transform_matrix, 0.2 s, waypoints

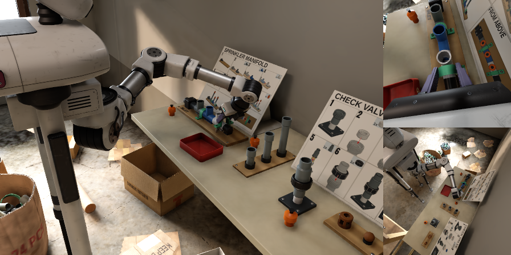R 785 119 68, 0 65 -76, 100 -1 0, 41. Base. Camera 38 -832 664, 47 75 -47, 85 -52 1
matrix: 0.006 1.000 0.005 0.785 0.764 -0.008 0.646 0.119 0.646 0.000 -0.764 0.068; gripper: 0.041
base: 0.000 0.000 0.000

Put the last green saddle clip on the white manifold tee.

matrix: 0.007 1.000 0.005 0.785 0.770 -0.009 0.638 0.118 0.638 -0.001 -0.770 0.055; gripper: 0.031
